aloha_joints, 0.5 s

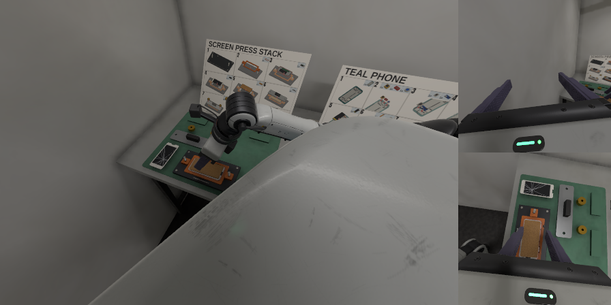R joints 19 48 -27 136 -134 91 27, 415 -199 65, 42 20 -89, 43 -90 0, 59. L joints 6 44 70 134 -80 89 -3, 360 385 427, 91 -41 -11, -41 -91 0, 128. Torso joints 345. Base. Head -42 52. Camera 125 -50 505, 45 -41 -79, -68 -74 0
[0.105, 0.771, 1.219, 2.340, -1.401, 1.550, -0.061, 1.00, 0.340, 0.845, -0.467, 2.366, -2.332, 1.593, 0.466, 0.46, 0.345, 0.000, 0.000, 0.000, -0.741, 0.914]

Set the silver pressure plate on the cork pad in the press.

[0.105, 0.771, 1.219, 2.340, -1.401, 1.550, -0.061, 1.00, 0.530, 0.788, -0.470, 2.028, -2.254, 1.513, 0.246, 0.29, 0.345, 0.000, 0.000, 0.000, -0.740, 0.914]
